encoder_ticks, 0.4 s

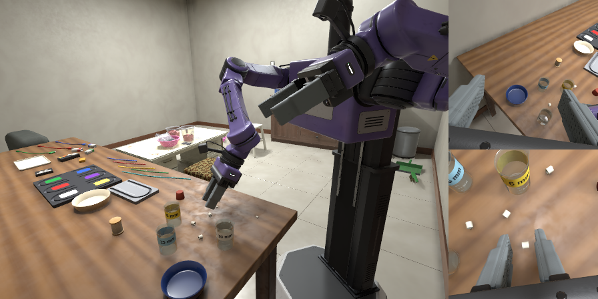R joints 103 -8 56 84 52 68 83, 528 104 832, 54 2 -84, 4 -100 0, 30. L joints 112 112 92 143 62 63 4, 450 345 1118, 85 -16 -50, -23 -97 -8, 94. Torso joints 717. Camera 622 683 1180, -23 -92 -32, -96 26 -5
3220,1957,2690,3003,2642,2820,2989,30,3319,3321,3095,3676,2750,2769,2094,94,717

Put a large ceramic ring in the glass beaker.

3173,1933,2656,2954,2624,2786,3008,30,3318,3321,3094,3676,2750,2767,2095,94,717
